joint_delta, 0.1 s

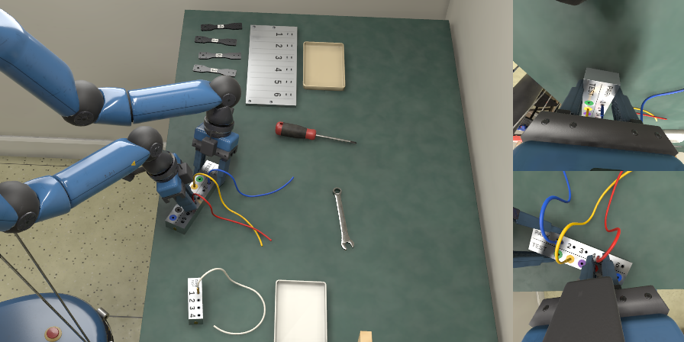R joints -56 35 49 -15 -68 43, 467 258 43, 35 10 -93, 28 -96 0, 16. L joints 27 23 64 16 -102 -131, 491 361 18, -10 -35 -93, 96 -26 0, 50. Torso joints 735. Camera 815 -863 1610, -11 62 -78, 98 19 2

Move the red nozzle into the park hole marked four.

R499497507500495500501 L499501485499514498490
